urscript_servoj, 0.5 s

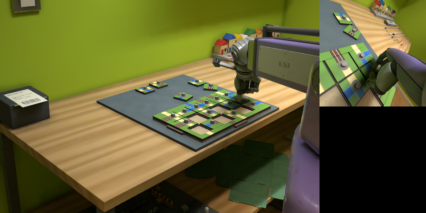R joints 59 80 36 -25 -50 44, 325 -546 20, 0 0 -100, -3 -100 0, 0, tips 18 35 104, 19 58 104, 7 34 78, -8 29 72, -17 31 64. Torso joints 664. Camera 172 699 517, 30 -87 -40, -94 -35 4
servoj([1.0244, 1.3902, 0.036, -0.4425, -0.8793, 0.7723])
rq_move(255)
set_thumb([0.018, 0.035, 0.104])
set_index([0.019, 0.058, 0.104])
set_middle([0.007, 0.034, 0.078])
set_ring([-0.008, 0.029, 0.072])
set_little([-0.017, 0.031, 0.064])
set_torso([0.664])

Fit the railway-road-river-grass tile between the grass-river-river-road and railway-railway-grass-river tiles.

servoj([1.0242, 1.3862, 0.037, -0.4441, -0.8752, 0.7756])
set_thumb([0.018, 0.034, 0.104])
set_index([0.019, 0.059, 0.104])
set_middle([0.007, 0.034, 0.079])
set_ring([-0.008, 0.029, 0.071])
set_little([-0.016, 0.031, 0.065])
